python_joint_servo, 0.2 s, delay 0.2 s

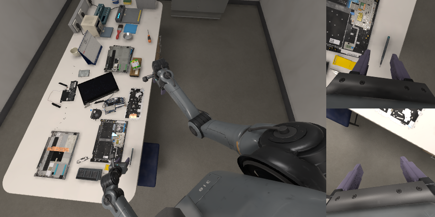R joints 23 1 5 77 9 -98 85, 566 -295 271, 4 3 -100, 99 -15 3, 94. L joints -20 -11 13 97 -29 -57 153, 353 178 115, 32 -27 -91, -61 -79 2, 51. Torso joints 626. Base. Camera 203 -35 1013, 28 -23 -93, -63 -78 0
right.servo_j([0.399, 0.024, 0.088, 1.346, 0.151, -1.710, 1.481])
right.gripper.move(0.094)
left.servo_j([-0.346, -0.187, 0.227, 1.685, -0.503, -1.001, 2.672])
left.gripper.move(0.051)
torso.move(0.626)
base.move(0.000, 0.000, 0.000)

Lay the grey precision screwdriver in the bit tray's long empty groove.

right.servo_j([0.400, 0.024, 0.088, 1.345, 0.151, -1.710, 1.481])
left.servo_j([-0.387, -0.172, 0.361, 1.597, -0.739, -0.772, 2.622])
left.gripper.move(0.050)
